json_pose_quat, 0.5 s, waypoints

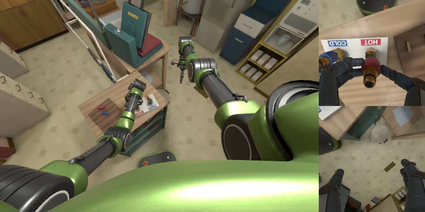R 689 -328 202, 10 -2 -100, 97 -21 10, 126, tips 0 -75 146, 12 74 147, -12 74 147. L 551 68 98, 1 -4 -100, -10 99 -4, 27, tips 0 22 128, 12 -23 131, -12 -21 130. Base. Camera 96 -17 956, 42 -10 -90, -23 -97 0
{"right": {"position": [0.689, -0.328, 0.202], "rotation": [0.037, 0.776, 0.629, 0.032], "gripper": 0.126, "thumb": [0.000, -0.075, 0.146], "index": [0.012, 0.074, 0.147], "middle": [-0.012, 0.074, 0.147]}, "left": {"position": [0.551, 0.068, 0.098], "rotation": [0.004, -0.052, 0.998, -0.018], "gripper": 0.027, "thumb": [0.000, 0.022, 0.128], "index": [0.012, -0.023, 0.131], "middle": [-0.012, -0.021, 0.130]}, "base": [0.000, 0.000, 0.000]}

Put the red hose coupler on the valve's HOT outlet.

{"right": {"position": [0.689, -0.328, 0.203]}, "left": {"position": [0.549, 0.063, 0.090], "rotation": [-0.001, -0.057, 0.998, -0.018], "gripper": 0.013, "thumb": [0.000, 0.013, 0.124], "index": [0.012, -0.014, 0.127], "middle": [-0.012, -0.014, 0.127]}, "base": [0.000, 0.000, -0.001]}
